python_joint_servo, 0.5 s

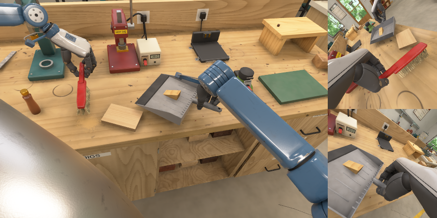R joints 58 31 -70 108 32 -79 62, 735 -20 83, 1 4 -100, 99 16 2, 16, tips 22 47 176, 31 85 178, 5 83 177, -18 82 172, -32 66 146. L joints 37 87 -53 107 108 -47 -46, 584 508 87, -1 2 -100, -60 80 2, 15, tips 23 -46 176, 29 -84 178, 5 -81 177, -17 -78 172, -34 -68 149. Torso joints 461. Camera 127 -165 706, 59 31 -75, 53 -85 6
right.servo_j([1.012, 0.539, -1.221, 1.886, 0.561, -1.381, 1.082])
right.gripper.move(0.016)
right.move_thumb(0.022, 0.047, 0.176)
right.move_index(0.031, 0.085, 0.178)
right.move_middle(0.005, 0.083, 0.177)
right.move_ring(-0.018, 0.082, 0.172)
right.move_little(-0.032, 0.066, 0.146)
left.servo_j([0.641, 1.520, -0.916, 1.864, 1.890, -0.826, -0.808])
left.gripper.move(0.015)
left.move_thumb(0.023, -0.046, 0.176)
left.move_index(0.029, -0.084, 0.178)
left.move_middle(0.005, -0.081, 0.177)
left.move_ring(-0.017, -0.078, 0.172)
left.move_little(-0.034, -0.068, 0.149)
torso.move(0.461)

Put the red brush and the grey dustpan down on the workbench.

right.servo_j([1.034, 0.423, -1.293, 1.750, 0.460, -1.451, 1.082])
right.gripper.move(0.001)
right.move_thumb(0.024, 0.080, 0.164)
right.move_index(0.029, 0.068, 0.171)
right.move_middle(0.006, 0.073, 0.173)
right.move_ring(-0.018, 0.078, 0.171)
right.move_little(-0.034, 0.070, 0.148)
left.servo_j([0.612, 1.528, -0.942, 1.896, 1.800, -0.741, -0.777])
left.gripper.move(0.001)
left.move_thumb(0.025, -0.079, 0.163)
left.move_index(0.028, -0.062, 0.170)
left.move_middle(0.006, -0.071, 0.173)
left.move_ring(-0.017, -0.076, 0.171)
torso.move(0.462)
